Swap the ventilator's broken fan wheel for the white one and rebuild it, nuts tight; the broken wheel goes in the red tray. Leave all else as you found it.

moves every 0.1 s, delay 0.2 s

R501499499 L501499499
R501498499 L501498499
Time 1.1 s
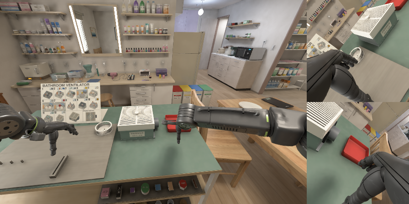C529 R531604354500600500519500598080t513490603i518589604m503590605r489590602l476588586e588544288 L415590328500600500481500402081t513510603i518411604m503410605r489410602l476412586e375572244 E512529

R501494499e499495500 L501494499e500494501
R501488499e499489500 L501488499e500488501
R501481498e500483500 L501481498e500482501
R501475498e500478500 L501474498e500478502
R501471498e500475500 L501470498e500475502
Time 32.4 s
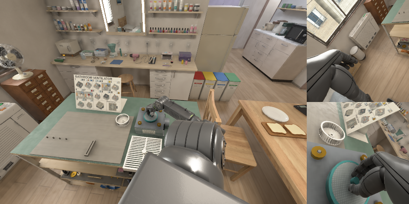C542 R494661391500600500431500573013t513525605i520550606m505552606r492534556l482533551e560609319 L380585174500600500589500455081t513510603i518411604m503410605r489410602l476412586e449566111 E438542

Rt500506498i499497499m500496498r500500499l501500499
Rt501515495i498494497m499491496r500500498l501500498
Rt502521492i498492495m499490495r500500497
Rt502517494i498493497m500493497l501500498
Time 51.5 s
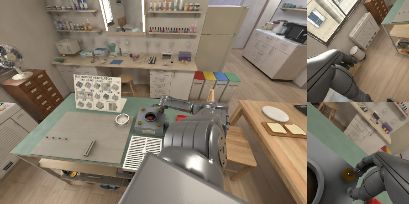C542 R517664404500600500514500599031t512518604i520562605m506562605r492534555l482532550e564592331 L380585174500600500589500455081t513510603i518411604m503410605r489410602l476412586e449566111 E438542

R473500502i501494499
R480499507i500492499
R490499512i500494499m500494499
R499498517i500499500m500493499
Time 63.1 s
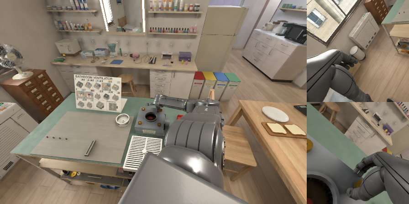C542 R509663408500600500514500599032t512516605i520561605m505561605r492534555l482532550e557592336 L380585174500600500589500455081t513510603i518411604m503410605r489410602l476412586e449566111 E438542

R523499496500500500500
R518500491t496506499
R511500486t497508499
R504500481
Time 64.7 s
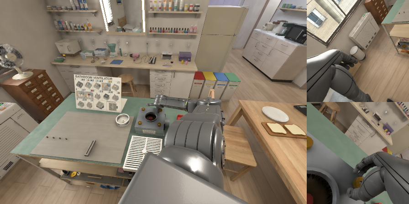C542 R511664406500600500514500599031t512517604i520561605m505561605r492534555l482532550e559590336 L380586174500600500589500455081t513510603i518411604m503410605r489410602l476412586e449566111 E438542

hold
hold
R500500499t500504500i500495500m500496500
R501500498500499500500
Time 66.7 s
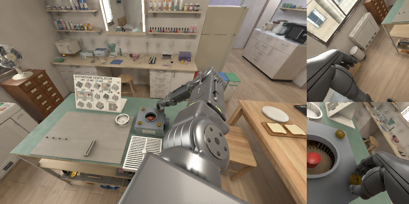C542 R513664406500600500439500580018t511524604i520553605m505556604r492534550l482533545e553563347 L380586174500600500589500455081t513510603i518411604m503410605r489410602l476412586e449566111 E438542

Rt504527489m500487495r499501499l500501499
hold
hold
hold
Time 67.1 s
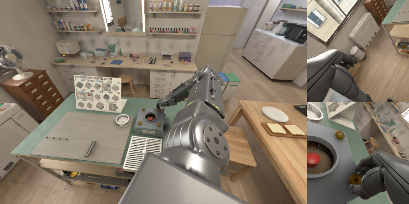C542 R513664406499600500439500579018t513524604i521553605m505556604r492534548l482534544e551562348 L380586174500600500589500455081t513510603i518411604m503410605r489410602l476412586e449567111 E438542

Rr500501499l500501499
hold
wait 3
R500495499501501499500e518509492
R500490499500500500500e529514486
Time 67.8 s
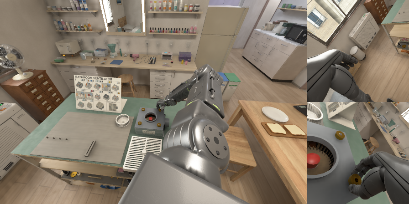C542 R513663406500600500439500579018t513524604i521553605m505556605r491535547l482535542e551562348 L380586174500600500589500455081t513510603i518411604m503410605r489410602l476412586e449567111 E438542

R501483499e534517480
R501478499e532516479
R497476497500498500500e528516479
R488476493500495500500e522517482
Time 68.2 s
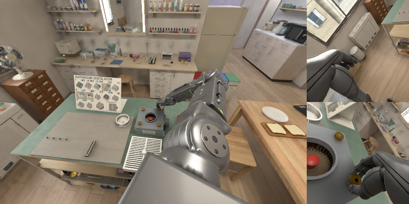C542 R512662406500600500440500580018t512524604i521553605m505556605r491535547l482535542e557566344 L380586174500600500589500454081t513510603i518411604m503410605r489410602l476412586e449567111 E438542

R476480486500491500500e514518486
R461489478500486500500e504520492
R449497472500481500500e494519499
R441502468500478501500e483508510
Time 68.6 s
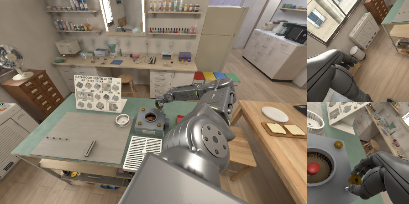C542 R509654404500600500436500577018t512524604i521553605m505556605r491535547l482535542e565571339 L380586174500600500589500455081t513510603i518411604m503410605r489410602l476412586e449567111 E438542

R437504467500477501500e474497518
R438505466500477501500e470497520
R440505467500477500500e473512512
R440504467500477500500
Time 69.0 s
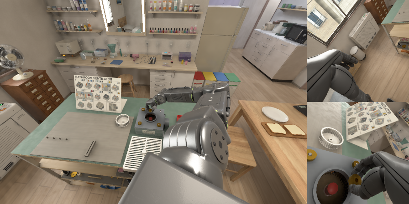C542 R489655393500600500418500558018t512524604i521553605m505556605r491535547l482535542e559574342 L380586174500600500589500455081t513510603i518411604m503410605r489410602l476412586e449567111 E438542

R439505466500477500500
R437506466500477501500t505527489r500501500
R437510466500476501500
R439517467500476501500
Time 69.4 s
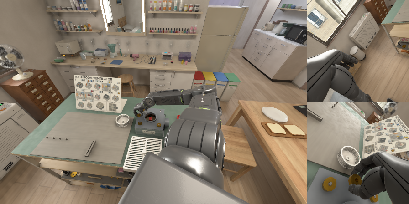C542 R470657383501600500407501535018t512524604i521553605m505556605r491535547l482535542e550586343 L380586174500600500589500455081t513510603i518411604m503410605r489410602l476412586e450567111 E438542

R441524468500476501500
R444530469500477501500
R446533470500477501500
R448535471500477500500
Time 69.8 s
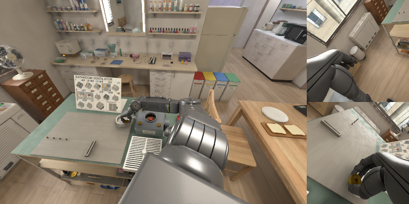C542 R452662373501600500401501513018t513524604i521553605m505555605r492536547l482535542e539597341 L380587174500600500589500455081t513510603i518411604m503410605r489410602l476412586e450567111 E438542

R452535473500478500500
R461535478501480500500
R473533484501484501500
R486528491501490501500
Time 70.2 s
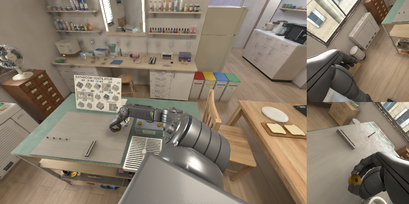C542 R433675363501600499401500484018t513524604i521553605m505555605r492536547l482535542e515608334 L380587174500600500589500455081t513510603i518411604m503410605r489410602l476412586e450567111 E438542

R495522495
R499516498
R501511500i496485494
R501506500
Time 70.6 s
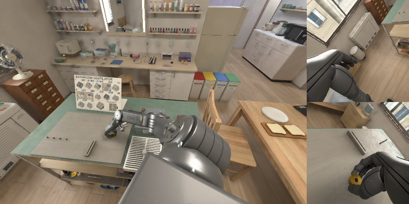C542 R428683360500600500404500473018t513524604i521553605m505555605r492536547l482535542e506610331 L381587174500600500589500455081t513510603i518411604m503410605r489410602l476412586e450567111 E438542

hold
hold
hold
Rt502517495i498491497m500492497
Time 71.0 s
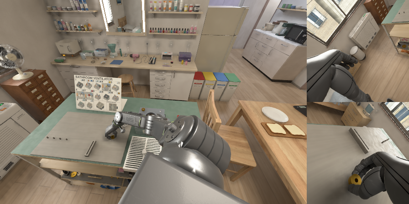C542 R428686360500600500404500472018t514524604i520554605m505555605r492536547l482535542e504611330 L381587174500600500589500455081t513510603i518411604m503410605r489410602l476412586e450567111 E438542

Rt500503500i500498500m500499500
Rt500499500i500501500m500501500
Rt500499500i500501500m500502500
Rt500499500i500502500m500502500
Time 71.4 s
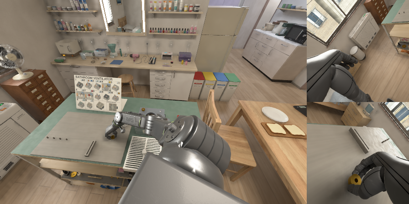C542 R428686360500600500404500473021t514522605i520555606m505556605r492536547l482535542e504611330 L381587174500600500589500455081t513510603i518411604m503410605r489410602l476412586e450567111 E438542

Rt500498500i500502500m500502500
Rt500493499i500508499m500507500r500499502l500499502
Rt499493500i500508500m500507500r500498503
Rt499495500m500505500r500498505l501498505
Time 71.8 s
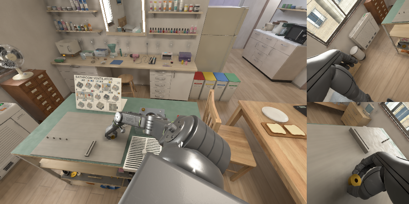C542 R428686360500600500404500473024t514520605i520557606m505558605r492536547l482535542e504611330 L381587174500600500589500455081t513510603i518411604m503410605r489410602l476412586e450567111 E438542

Rl500499503
Ri500501500
Rr500500502l500500501
Rl501500501
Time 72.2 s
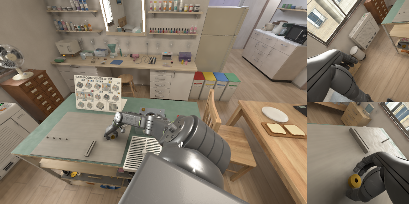C542 R428686360500600500404500473038t513514604i520565606m505564605r492534553l481533547e504611330 L381587174500600500589500455081t513510603i518411604m503410605r489410602l476412586e450567111 E438542

Rr500500502
Rr500500502l500500501
Rl500500501
Rl500500501
Rl500500501e497503497
Re496507493
Re495510488
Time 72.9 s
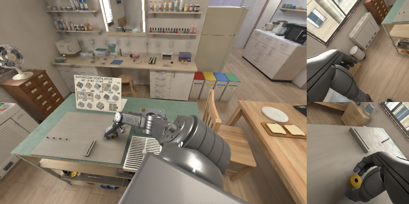C542 R428686360500600500404500473038t513513604i520565606m505564605r492534555l482533549e504611330 L381587174500600500589500455081t513510603i518411604m503410605r489410602l476412586e450567111 E438542

Rl501500501e493511486
Re492511485
hold
R501500500
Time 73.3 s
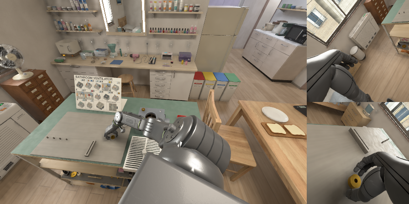C542 R428686360499600500404500472038t513513604i520565606m505564605r492534555l482533550e502614325 L381586174500600500589500455081t513510603i518411604m503410605r489410602l476412586e450567111 E438542

hold
hold
hold
R501492500
R502483500
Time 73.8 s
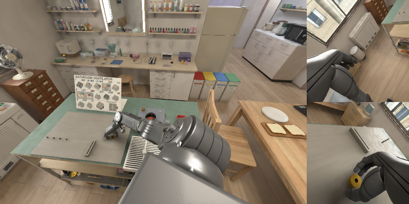C542 R428686360500600500404500473038t513513604i520565606m505564605r492534555l482533550e502615324 L381586174500600500589500455081t513510603i518411604m503410605r489410602l476412586e450567111 E438542

R504475500500502500500
R507470501500504500500
R514470502499510500500e530506500
R520472503499516500500
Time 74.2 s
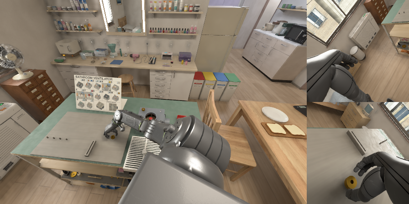C542 R429680360500600501403500474038t513513604i520565606m505564605r492534555l482533550e507616325 L381586174500600500589500454081t513510603i518411604m503410605r489410602l476412586e450567111 E438542

R526475503499520500500
R529478503500523500500
R531480504500524500500
R532482504500525500500
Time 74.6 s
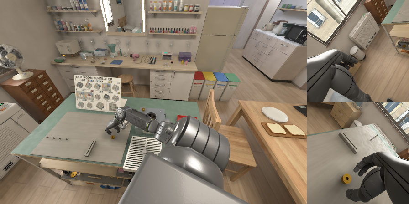C542 R434672361500600500400500490038t513513604i520565606m505564605r492534555l482533550e516618324 L381586174500600500589500455081t513510603i518411604m503410605r489410602l476412586e450567111 E438542

R532482504500525500500
R531482504500525500500
R531482504499525501500
R531483504499525500500
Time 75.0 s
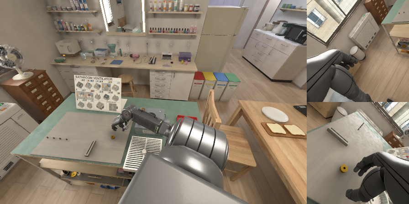C542 R444666362500600501402500518038t513513604i520565606m505564605r492534555l482533550e529619322 L380586174500600500589500455081t513510603i518411604m503410605r489410602l476412586e450567111 E438542

R532484505500524500500e520507480
R533486505500524500500e517508479
R534488505500525500500
R534491504500525499500
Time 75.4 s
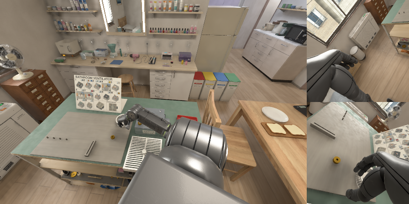C542 R455659364500600500412500548038t513514604i520565606m505564605r492534555l482533550e539622315 L380586174500600500589500455081t513510603i518411604m503410605r489410602l476412586e450567111 E438542

R535493504500525499500
R535495505500525499500
R536497505500525500500
R536498505500525500500
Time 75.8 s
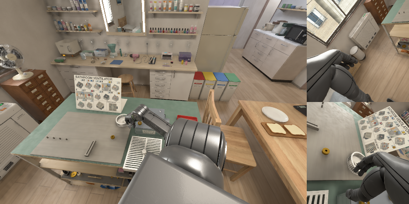C542 R465657366500600500426500568038t513514604i520565606m505564605r492534555l482533550e543623309 L380586174500600500589500455081t513510603i518411604m503410605r489410602l476412586e450567111 E438542

R537499505500525499500
R536499505500525499500
R536499504500525499500
R536499504500524499500
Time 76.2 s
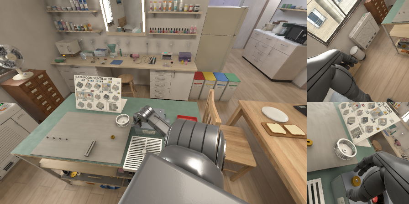C542 R478656368500600500451500587038t513514604i520565606m505564605r492534555l482533550e546626300 L380586174500600500589500455081t513510603i518411604m503410605r489410602l476412586e450567111 E438542

R536499505500524499500
R536499505500525500500
R536499505500525500500
R536498505500525500500e490506484
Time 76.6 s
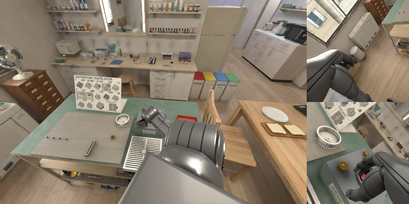C542 R488655369500600500474500596038t513514604i520565606m505564605r492534555l482533550e546627295 L380586174500600500589500455081t513510603i518411604m503410605r489410602l476412586e450567111 E438542

R536497506500525499500e463514474
R535498505500524499500e431519466
R531501503499522499500e427516469
R527503500498519499500e438509479
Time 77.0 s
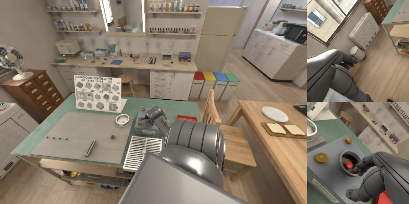C542 R499654372499600501502499600038t513514604i520565606m505564605r492534555l482533550e543630289 L380586174500600500589500455081t513510603i518411604m503410605r489410602l476412586e449567111 E438542

R521502500498515499500e458503489
R516502501499511499500e472501495
R510501501500507499500
hold
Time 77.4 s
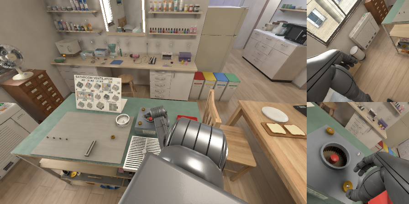C542 R509654373499600500524500597038t513514604i520565606m505564605r492534555l482533550e521634281 L380586174500600500589500455081t513510603i518411604m503410605r489410602l476412586e450567112 E438542

hold
hold
hold
hold
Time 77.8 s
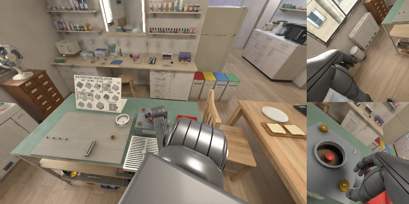C542 R510654373500600500527500596038t513514604i520565606m505564605r492534555l482533550e519634280 L380586174500600500589500455081t513510603i518411604m503410605r489410602l476412586e450567111 E438542

R501501500
hold
R501501500
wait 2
R501508501e508500500
R501515501e516500500
R501522501499500500500e523499500
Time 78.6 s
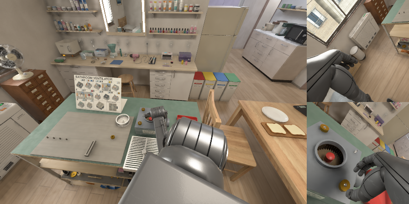C542 R510654373500600500527500596038t513514604i520565606m505564605r492534555l482533550e520634280 L380586174500600500589500455081t513510603i518411604m503410605r489410602l476412586e450567111 E438542

R501524500e524499500
R501524500e518499499
R501520500
R501513500
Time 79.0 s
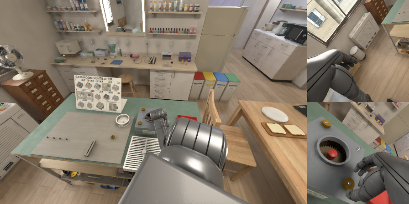C542 R509660373500600499527500596038t513514604i520565606m505564605r492534555l482533550e525634280 L380586174500600500589500454081t513510603i518411604m503410605r489410602l476412586e450567111 E438542

hold
hold
R501501500
hold
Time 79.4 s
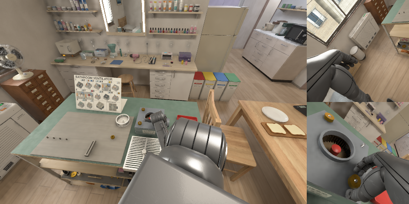C542 R509665373500600499527501596038t513514604i520565606m505564605r492534555l482533550e527633280 L380586174500600500589500455081t513510603i518411604m503410605r489410602l476412586e450567111 E438542

hold
Rt500505500i500494500m500495500
R501500500500499500500
Rt500505500i500494500m500495500
R501500500500498500500t500504500i500494500m500495500
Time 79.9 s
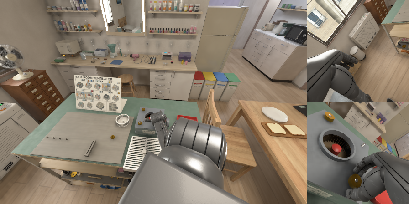C542 R509666373500600499527501596034t513516605i520562606m505562605r492534555l482533550e527633280 L380586174500600500589500455081t513510603i518411604m503410605r489410602l476412586e450567111 E438542

R501499500500498500500t500504500i500494500m500495500
R501499500500496500500t500504500i500493500m500495500
R501500500500492500500t500504500i500498500m501500500
R501500500500485501500t500505499i499495499m500497499e524497502
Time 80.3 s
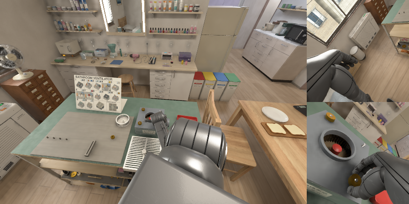C542 R509665373500600499525501597023t513520605i520556606m505557605r492534555l482533550e528633280 L380586174500600500589500455081t513510603i518411604m503410605r489410602l476412586e450567111 E438542

R501499501501468501500t501519494i498489496m500491496r500500498l500500498e564485512
R501500500500451501500t503530487i497483493m499485493e592471524
R502500500500439500500t503534484i497482492m499484492r500500497l500500498
R502500499499433501500t503535484i497483493m499484493l500500498
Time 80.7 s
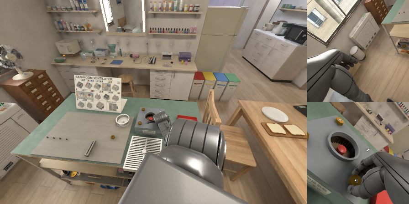C542 R510665373501600500503500600019t513522605i520553606m505555605r492534554l482533549e536632281 L380587174500600500589500455081t513510603i518411604m503410605r489410602l476412586e450567112 E438542

R502499500499431501500t502534484r500500498
R502499500499435501500i497482493r500500498l501500498e554442554
R502499501500453501500r500500498
hold
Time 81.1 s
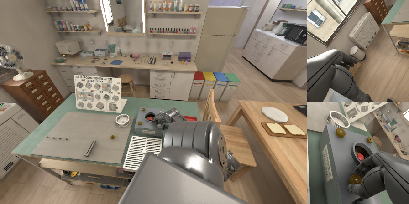C542 R509666373501600500434501575017t514523604i519553605m504554605r492534552l482533547e565618294 L380586174500600500589500454081t513510603i518411604m503410605r489410602l476412586e449567112 E438542

R502499502i499481492r500500498l500500498
Rt499533484i499480492m501485493r500500498
hold
hold
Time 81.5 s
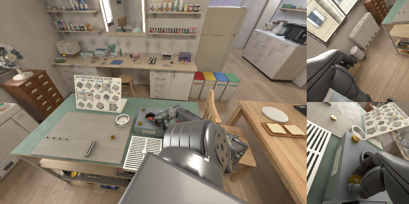C542 R509666372501600500414501551017t516523604i519553606m503554605r492533550l482533545e573608304 L380586174500600500589500455081t513510603i518411604m503410605r489410602l476412586e450567111 E438542

Rt499518494i500490497m500492497
Rt501500500i501500500m499500500r500500501
R502500501t500499500i500501500m499501500
Rt500499500i499502500m500501500
Rt499499500i499502500m500502500
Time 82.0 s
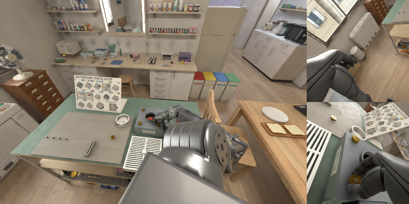C542 R509666373500600500414500551020t516522605i520554606m504555605r492533549l482533544e573607304 L380586174500600500589500455081t513510603i518411604m503410605r489410602l476412586e449567111 E438542

Rt499498500i499502500m500502500
Rt498494500i500507500m500507500r500500502l500500502
Rt498495500i500507499m501505500
Rt498497500i501504499r500501504
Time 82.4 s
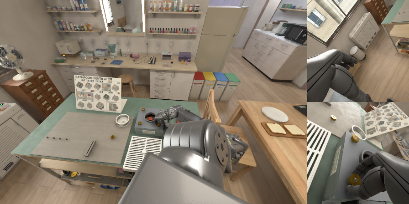C542 R510666373500600500414500551025t515520605i519558606m504557605r492533550l482533544e573607304 L380586174500600500589500455081t513510603i518411604m503410605r489410602l476412586e449567111 E438542

Rl500500503
R499500498t499501500i501499500r500501503
R497500495r500500502
R492500494l500500501
